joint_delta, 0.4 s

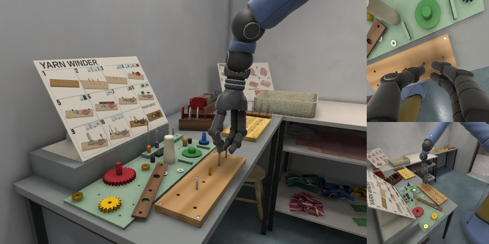R joints 0 128 -34 116 -37 26 -124, 478 -710 81, 8 12 -99, -50 -85 -14, 12, tips 0 -18 176, 15 17 178, -15 17 178. Torso joints 568. Base. Camera 320 -13 373, 38 -88 -29, -92 -39 0

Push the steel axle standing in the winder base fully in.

R491491501499501489499502t500498502i500500500m500500499 B500500500
